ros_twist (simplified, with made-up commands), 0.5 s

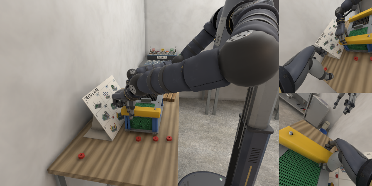R 544 3 155, -5 16 -99, 1 99 16, 49, tips 15 14 124, 24 78 125, 7 78 125, -10 40 59, -20 38 54. L 501 250 290, 17 -17 -97, -70 67 -24, 74, tips 15 -2 124, 24 -91 125, 6 -91 125, -10 -41 66, -22 -39 59. Base. Camera 293 863 647, 21 -89 -40, -98 -21 -3

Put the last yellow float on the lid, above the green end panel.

right_twist: {linear: {x: 0.002, y: -0.001, z: 0.005}, angular: {x: 0.00, y: 0.00, z: 0.00}}
right_gripper: {position: 0.054}
right_thumb: {thumb_x: -0.005, thumb_y: -0.065, thumb_z: 0.014}
right_index: {index_x: 0.003, index_y: 0.038, index_z: 0.006}
right_middle: {middle_x: 0.001, middle_y: 0.036, middle_z: 0.008}
right_ring: {ring_x: 0.000, ring_y: 0.000, ring_z: 0.000}
right_little: {little_x: 0.000, little_y: 0.000, little_z: 0.000}
left_twist: {linear: {x: -0.033, y: -0.056, z: -0.071}, angular: {x: 0.04, y: 0.04, z: 0.10}}
left_gripper: {position: 0.055}
left_thumb: {thumb_x: 0.002, thumb_y: -0.029, thumb_z: 0.000}
left_index: {index_x: -0.002, index_y: 0.021, index_z: 0.000}
left_middle: {middle_x: 0.000, middle_y: 0.020, middle_z: -0.002}
left_ring: {ring_x: 0.000, ring_y: 0.000, ring_z: -0.002}
left_little: {little_x: 0.000, little_y: 0.000, little_z: 0.000}
cmd_vel: {linear: {x: 0.000, y: 0.000}, angular: {z: 0.000}}
